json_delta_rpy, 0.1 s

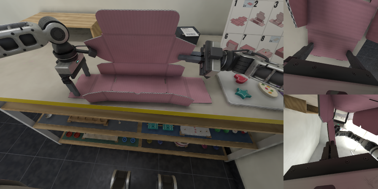R 495 -103 135, 5 100 6, -89 7 -45, 3. L 446 289 15, 0 0 -100, -100 -3 0, 108. Base. Head 5 50. Camera 115 6 359, 64 6 -76, 9 -100 0

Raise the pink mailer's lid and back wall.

{"right": {"position": {"x": -4.9, "y": -0.2, "z": -1.2}, "rotation": {"roll": -0.6, "pitch": -2.7, "yaw": 0.9}, "grip": 0.04}}
